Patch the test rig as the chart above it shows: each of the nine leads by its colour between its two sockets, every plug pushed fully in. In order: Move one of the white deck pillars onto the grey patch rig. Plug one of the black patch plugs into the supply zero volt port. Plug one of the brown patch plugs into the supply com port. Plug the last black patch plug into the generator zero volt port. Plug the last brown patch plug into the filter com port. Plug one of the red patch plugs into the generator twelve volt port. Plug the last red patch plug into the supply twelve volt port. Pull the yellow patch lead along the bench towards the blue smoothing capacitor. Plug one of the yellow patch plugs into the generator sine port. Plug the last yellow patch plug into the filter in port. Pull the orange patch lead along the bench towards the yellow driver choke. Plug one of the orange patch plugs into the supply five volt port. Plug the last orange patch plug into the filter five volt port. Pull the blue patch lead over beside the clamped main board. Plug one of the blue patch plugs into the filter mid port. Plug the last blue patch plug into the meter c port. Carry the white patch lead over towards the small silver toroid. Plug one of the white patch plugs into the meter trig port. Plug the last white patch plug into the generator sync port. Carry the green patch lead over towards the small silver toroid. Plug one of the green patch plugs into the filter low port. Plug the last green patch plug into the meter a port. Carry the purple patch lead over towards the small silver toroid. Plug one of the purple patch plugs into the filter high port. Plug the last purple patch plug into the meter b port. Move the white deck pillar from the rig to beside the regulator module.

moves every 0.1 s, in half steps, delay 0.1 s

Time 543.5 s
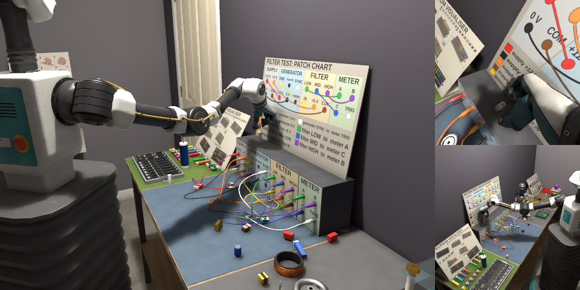C517 R541596593490599509566500575017t517525606i517569607m506543574r490540566l479540559e473565517

R496508495
R498518494
R498528494
R498530494
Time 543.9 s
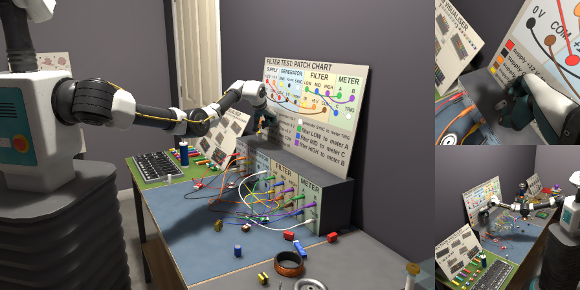C517 R542599593490599509566500575017t517525606i517569607m506543574r490540566l479540559e473566516

R496528495
R495522496
R496514498500500500500
R496508498
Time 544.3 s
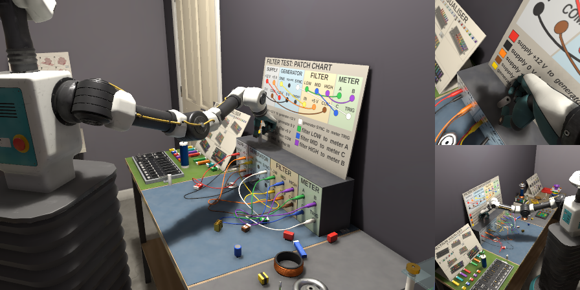C517 R542605592489599509566500575017t517525606i517569607m506543574r490540566l479540559e473569515

hold
hold
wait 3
R494494495
hold
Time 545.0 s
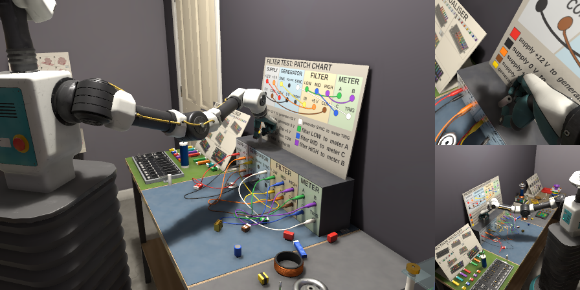C517 R542606592489599509566500575017t517525606i517569607m506543574r490540566l479540559e472569515

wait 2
Rt501504500i500496500
Rt501505500
Ri500496500
Ri500496500
